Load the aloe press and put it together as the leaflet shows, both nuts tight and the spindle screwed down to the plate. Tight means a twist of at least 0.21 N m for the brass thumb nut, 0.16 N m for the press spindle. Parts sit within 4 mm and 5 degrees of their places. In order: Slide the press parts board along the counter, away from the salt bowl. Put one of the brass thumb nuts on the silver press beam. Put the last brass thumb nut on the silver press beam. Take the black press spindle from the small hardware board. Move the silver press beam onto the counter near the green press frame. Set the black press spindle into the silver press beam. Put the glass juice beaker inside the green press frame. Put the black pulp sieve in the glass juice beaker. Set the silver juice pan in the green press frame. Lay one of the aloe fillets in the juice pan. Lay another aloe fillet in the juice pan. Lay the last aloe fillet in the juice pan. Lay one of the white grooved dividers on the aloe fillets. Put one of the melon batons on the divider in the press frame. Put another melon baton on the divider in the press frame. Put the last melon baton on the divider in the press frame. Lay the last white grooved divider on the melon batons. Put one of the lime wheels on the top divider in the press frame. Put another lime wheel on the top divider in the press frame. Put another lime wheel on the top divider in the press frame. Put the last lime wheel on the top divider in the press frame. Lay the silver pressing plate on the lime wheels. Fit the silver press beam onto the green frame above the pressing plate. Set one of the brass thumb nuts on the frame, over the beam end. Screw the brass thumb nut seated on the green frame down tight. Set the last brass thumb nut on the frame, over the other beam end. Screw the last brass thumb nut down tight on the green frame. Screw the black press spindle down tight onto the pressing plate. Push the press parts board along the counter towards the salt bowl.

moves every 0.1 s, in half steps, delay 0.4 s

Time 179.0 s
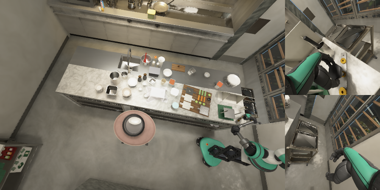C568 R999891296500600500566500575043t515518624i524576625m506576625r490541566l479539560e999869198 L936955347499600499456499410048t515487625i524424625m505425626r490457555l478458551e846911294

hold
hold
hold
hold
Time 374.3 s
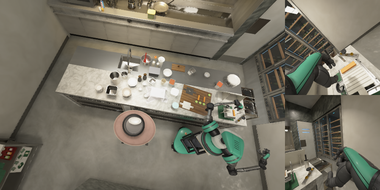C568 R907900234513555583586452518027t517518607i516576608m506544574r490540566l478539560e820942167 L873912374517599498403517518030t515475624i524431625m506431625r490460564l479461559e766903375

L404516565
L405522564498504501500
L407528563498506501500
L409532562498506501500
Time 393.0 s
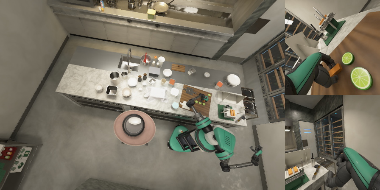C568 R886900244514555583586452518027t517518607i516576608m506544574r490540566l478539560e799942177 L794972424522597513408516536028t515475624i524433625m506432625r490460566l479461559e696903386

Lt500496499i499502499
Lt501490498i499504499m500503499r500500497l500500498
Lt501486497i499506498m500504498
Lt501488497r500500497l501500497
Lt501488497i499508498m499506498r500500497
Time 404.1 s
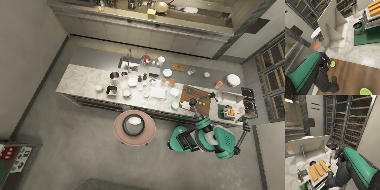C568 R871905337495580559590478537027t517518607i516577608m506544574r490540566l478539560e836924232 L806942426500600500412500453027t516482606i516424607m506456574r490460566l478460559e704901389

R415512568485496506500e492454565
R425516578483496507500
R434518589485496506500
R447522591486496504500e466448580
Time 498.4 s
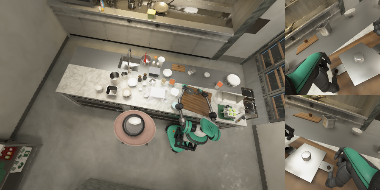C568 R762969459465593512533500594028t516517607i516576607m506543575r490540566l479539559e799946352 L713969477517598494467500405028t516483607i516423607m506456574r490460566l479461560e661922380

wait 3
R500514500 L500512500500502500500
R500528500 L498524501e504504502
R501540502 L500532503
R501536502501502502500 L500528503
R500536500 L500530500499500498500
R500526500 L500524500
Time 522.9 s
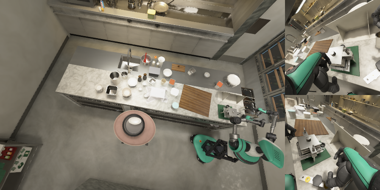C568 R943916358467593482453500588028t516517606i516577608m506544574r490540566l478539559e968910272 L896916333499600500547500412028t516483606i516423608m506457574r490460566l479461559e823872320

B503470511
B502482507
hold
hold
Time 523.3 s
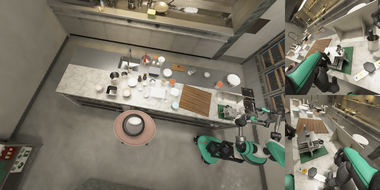C568 R956916359469593480447500585028t516517606i516577608m506544574r490540566l478539559e986910275 L911916332500600500552500415028t516483606i516423608m506457574r490460566l479461559e839872314

hold
hold
hold
hold
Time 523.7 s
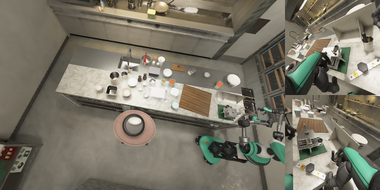C568 R962916360469593480445500584028t516517606i516577608m506544574r490540566l478539559e994910277 L917916331499600500554501416028t516483606i516423608m506457574r490460566l479461559e846872312

E514500
E541500
E572500
E592500
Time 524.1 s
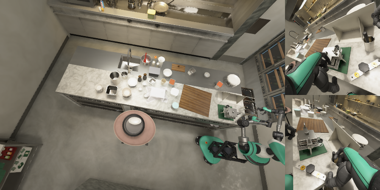C568 R961916360469593480445500584028t516517606i516577608m506544574r490540566l478539559e994910277 L916916332500600500554500416028t516483606i516423608m506457574r490460566l479461559e846872312

E592500
E569500
hold
hold
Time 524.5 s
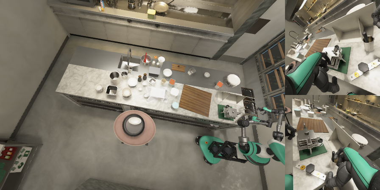C568 R961916360469593480445500584028t516517606i516577608m506544574r490540566l478539559e994910277 L916916332500600500554500416028t516483606i516423608m506457574r490460566l479461559e846872312

hold
hold
hold
hold
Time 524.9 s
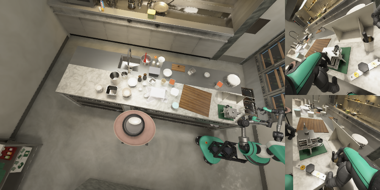C568 R961916360469593480445500584028t516517606i516577608m506544574r490540566l478539559e994910277 L917916331500600500554500416028t516483606i516423608m506457574r490460566l479461559e846872312

R498516500 L500516500e498492498
R498536500 L498536500e500490498
R496562501 L496560501e497484496
R496576503 L496576501e499484496
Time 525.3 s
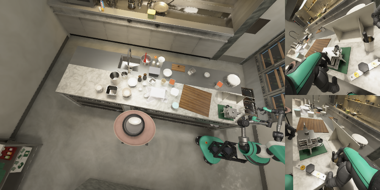C568 R961916360469593480445500584028t516517606i516577608m506544574r490540566l478539559e994910277 L916916331500600500554500416028t516483606i516423608m506457574r490460566l479461559e846872312

R494594503 L494592501e504500499
R494600503 L496598503e509522505
R494606503 L496604503e511542509
R494604503 L496604501e513546508
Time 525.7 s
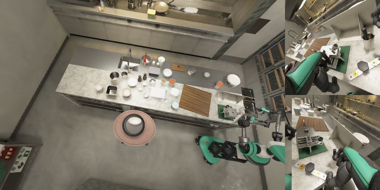C568 R960924360469593480445500584028t516517606i516577608m506544574r490540566l478539559e994913275 L916924332500600500554500416028t516483606i516423608m506457574r490460566l479461559e846870312

R494602503e492522489 L494602499e507558509
R496598501e486532488 L496596501
R498590500 L498590498
R498580498 L500580500
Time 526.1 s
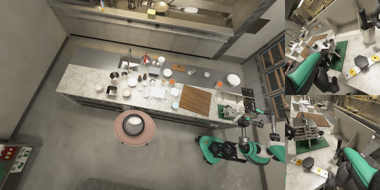C568 R959945361469593479445500584028t516517606i516577608m506544574r490540566l478539559e992922272 L915945332499600500554500416028t516483606i516423608m506457574r490460566l479461559e847873312

R500556502502500500500 L500556500
R500542500 L498540500
R500520500 L500520498
R500506498 L500508498
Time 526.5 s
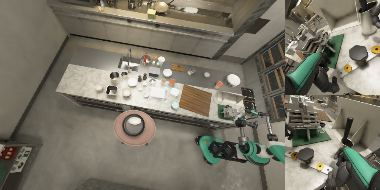C568 R958964361469593479445501584028t516517606i516577608m506544574r490540566l478539559e990928269 L915964332499600500555500416028t516483606i516423608m506457574r490460566l479461559e849885314

hold
hold
hold
R500514502 L498512498500498498500
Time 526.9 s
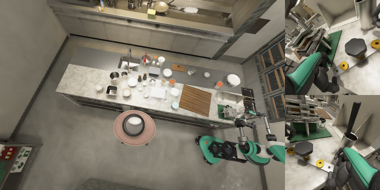C568 R958971361469593480445500584028t516517606i516577608m506544574r490540566l478539559e988930269 L915971332500600500555500416028t516483606i516423608m506457574r490460566l479461559e851890313

R500528502 L496524497e502508500
R500536500 L496532497
R500534500 L498530498
R500530500 L500528498
R500526500 L500524498
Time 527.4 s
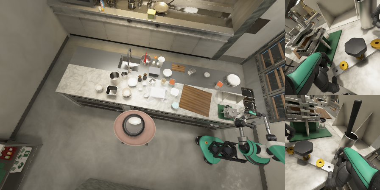C568 R959972361469593480445500584028t516517606i516577608m506544574r490540566l478539559e988931269 L915972332500600500555500416028t516483606i516423608m506457574r490460566l479461559e851891313

L500514500
R500506500
hold
Rt500503500i500497500 Lt500497500i500503500
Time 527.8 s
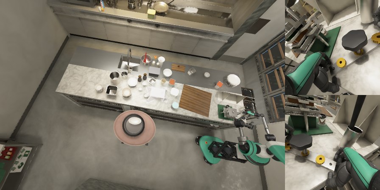C568 R959979361469593479445500584028t516517606i516577608m506544574r490540566l478539559e986932269 L914978332500600500555500417028t516483606i516423608m506457574r490460566l479461559e852894313

Rt500505500i500495500 Lt500495500i500505500
Lt501495500i501505500
Rt500503500i500495500 Li501505500
Rt500502500i501495500 Li501505500
Rt500502500i501495500 Lt500499500i500501500
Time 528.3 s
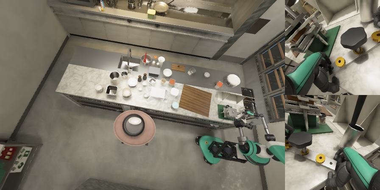C568 R959981361469593480445500584027t517518606i516576608m506544574r490540566l478539559e985932269 L914980332500600500555500417027t516482606i516424608m506457574r490460566l479461559e852895313

R500500500t499497500i500495500 Lt500497500
Rt499503499i500497498 Lt500496500
Rt501511497i502491495m500500497r500500498l501501498 Lt501496500i500499500
Rt501519494i503485492r500500497 Lt501495498i501508497m500500499r500500499
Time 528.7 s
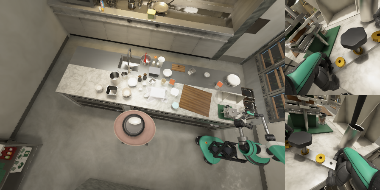C568 R959981361469593480445500584020t517522606i517569608m506544574r490540566l478539559e985932269 L914980332500600500555500417019t517477607i517430608m506457574r490460566l479461559e852895313

Rm500500497r500500497l501500497 Lt501488495i502515494m500500497r500500497l501499498
Rt501511496i502489495m500500497r500500497l501500498 Lt502482492i504520490
Rt500507498i501492497m500500497r500500497l500500498 Lm500500497r500500497l501500497
Rt501509496i502490495m500500497r500500497l500500498 Lt501480491i503519490m500500497r500500497l500500498
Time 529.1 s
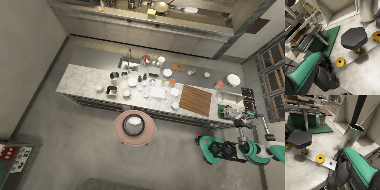C568 R959981361469593480445500584017t517523606i517566607m506544573r490540565l479539559e985932269 L914980332500600500555500417017t517475607i517430608m506457574r490460566l479461559e852895313

Rt501511496i502488494m500500497r500500497l500500498 Lm500500497r500500497l500500498
Rt501513495i502486493m500500497l500501498 Li502520490m500500497r500500497l500500498
Rt500511496i501487494m500500497r500501497l500501498
Rt501513495i502486493m500500497l500501498 Lm500500497r500500497l500499498
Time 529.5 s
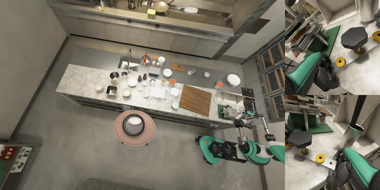C568 R959981361469593480445500584016t517524606i518567607m506544569r490540561l479540556e985932269 L914980332500600500555500417015t518474606i519432608m506457571r490460563l479460557e852895313

R500490500t502516493i504483491m500501498l500501498 L500490500
R500474500t502517492i504482490m500501498r499501499 L500474500500498500500m500500497r499499498l500499498
R500448500t502520491i503479489l500501499 L500448500
R500426500r499502499 L500426500e490456503
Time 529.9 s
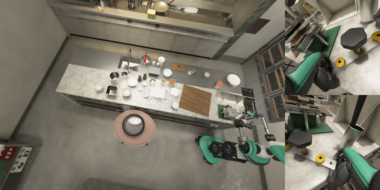C568 R959981361469593480445500584016t517525607i517567607m506544565r490540558l479540553e985932269 L914980332501600500555500417015t517474607i517432608m506457567r491460560l479461554e852895313

R498412498 L500410500m500498499r500499499l500499499
R497406496 L500404502
R498402498 L501402504
R498404498e514464512 L501402504t503480490r500498499e485450496
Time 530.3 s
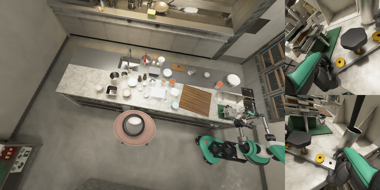C568 R959977362469593480446500584016t518525607i521567608m506545563r490542556l478542551e986932269 L914976332501600500556499417015t516474607i517432608m506457564r490459557l478459552e851893313

R498404498 L502400502e487446494
R497402496 L502398502502500498500
R497404496 L502400500503500494500
R497404496 L500400502505500491500e480434485
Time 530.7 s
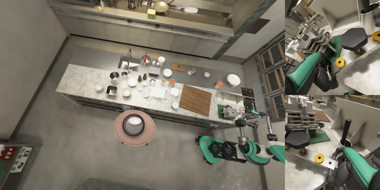C568 R959959362469593480446500584016t519525607i522567608m506545562r490543556l478542551e990928270 L914958332501600500556500417016t516474607i517432608m506455563r490458556l478458551e847883314

R496402499 L500398502507500491500e481426480
R496402499 L500400502507500491500e481438480
R496400499 L500398502505500491500e480432474
R494402499 L496400503505500491500e478436473
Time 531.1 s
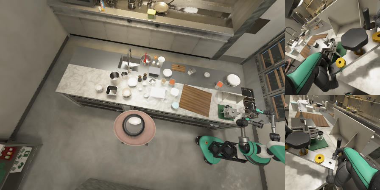C568 R959940361469593480446500584016t519525607i522567608m506545562r490543556l478542551e992920272 L914939331502600501556500417016t517474607i517432608m506455563r490457556l478458551e844874313

R486408498500500502500 L487404506507502491500
R476418499500504500500t502520490 L474416514507506491500
R464438499500512500500 L451434527505514489500
R447458497500520500500 L431454539505522489500
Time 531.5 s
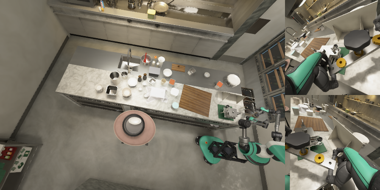C568 R959921362469593480446500584016t519525607i522567608m506545562r490543556l478542551e992913277 L914920332508600505555500417016t517474607i517432608m506455563r490457556l478458551e840861309

R433476495500526500500 L412472548505528489500e377522470
R421488494500528500500 L402486553505530489500e368542463
R415496495500528500500 L398492556505532489500e373554454
R413498495502530502500 L399496558505534489500
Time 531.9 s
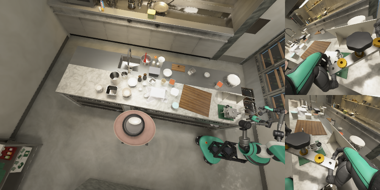C568 R956905362468593481450500587016t519525607i523567608m506545562r490543556l478542551e991905280 L909904334514599508552500414016t517474607i517432608m506455563r490457556l478458551e830854304

R410500494502530502500 L401496558503534490500
R410500494500530502500 L403496559503534490500
R408498494500530500500 L405496559503532490500
R406498494500530500500 L405496559503532490500
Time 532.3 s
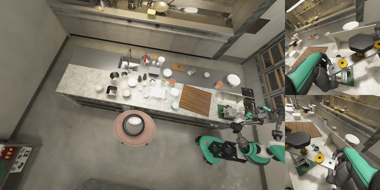C568 R942902362465593488469501595016t519525607i523567608m506545562r490543556l478542551e989908281 L891901344523597507533499406016t516474607i517432608m506455563r490457556l478458551e805862298

R406498494502530500500 L409496556503532490500
R410498494502528500500t503520491i499479488e456486522 L416496553501530490500
R425498494502522500500e470474520 L431498545501524492500
R445498497500518500500e484464516 L450498535501518494500
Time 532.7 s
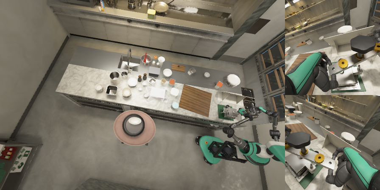C568 R925902361463593496491501600016t519525607i523567609m506545562r490543556l478542551e983910283 L872901356530595502511499401016t516474607i517432608m506455563r490457556l478458551e788873286

R468500500500512500500e493472509 L470496520502512498500
Rt503521490i504480489 L487494508
hold
L501498496
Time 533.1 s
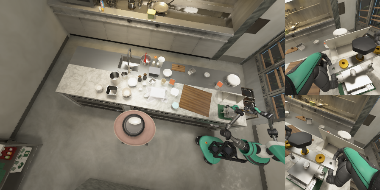C568 R908902360463593504511500599016t518525607i517567608m506545562r490543556l478542551e975907287 L855901366537593496490499400016t517474607i517432608m506455563r490457556l478458551e782878280

R499496496
hold
hold
hold
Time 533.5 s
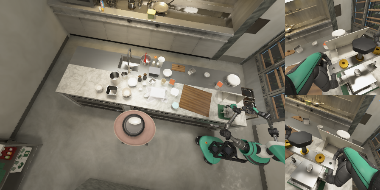C568 R904902361464593506516500599016t520525607i519567609m506545562r490543556l478542551e974904289 L851901369537593494485500401016t517474607i517432608m506455563r490457556l478458551e782879280

hold
R505510495 L508510497
R511526494 L513526494
R509546495 L513546494498502500500
R504556497 L508556497
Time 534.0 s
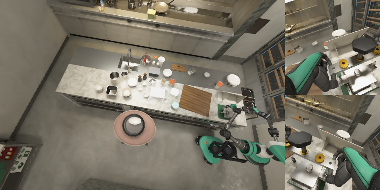C568 R904902360464593506516500599016t520525607i520567609m506545562r490543556l478542551e974904289 L851901369537593494485500401016t517474607i517432608m506455563r490457556l478458551e782879280

R500564498 L502562498500500500500
R498562498500500500500 L500562498
R497552496 L500550498
R500538498 L502538498
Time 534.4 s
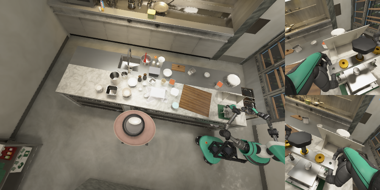C568 R905908360464593506516500599016t520525607i520567609m506545562r490543556l478542551e976907287 L853907368537593494484499401016t517474607i517432608m506455563r490457556l478458551e782880280

R500522498 L502518498
L502506498
hold
hold
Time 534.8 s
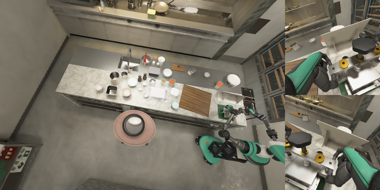C568 R905920360464593506517500599016t520525607i520567609m506545562r490543556l478542551e978914284 L852919368537593494485500401016t517474607i517432608m506455563r490457556l478458551e781883279

hold
R500504498 L500502500e502494498
R500510500 L498508500
R500510500
hold
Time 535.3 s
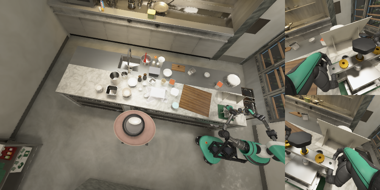C568 R905922360464593506517500599016t520525607i520567609m506545562r490543556l478542551e979915283 L853921368537593494485500401016t517474607i517432608m506455563r490457556l478458551e781884279

hold
hold
hold
R502498498 L500500500
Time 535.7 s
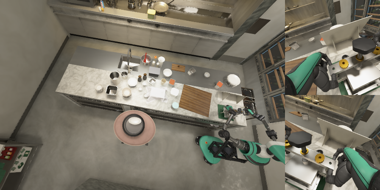C568 R905924360464593506517500599016t520525607i520567609m506545562r490543556l478542551e979916283 L852922369537593494485500401016t517474607i517432608m506455563r490457556l478458551e781883279

R502502498 L500504500
R502506500 L502506500
R502508500 L500506500
R502506498 L500506498
L500506500
hold
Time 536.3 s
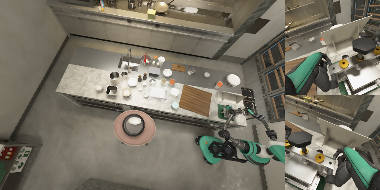C568 R905924360464593506517500599016t520525607i520567609m506545562r490543556l478542551e979916283 L852923369537593494485500401016t517474607i518432608m506455563r490457556l478458551e781883279

hold
hold
R502506500 L500506500
R502516500 L500514500
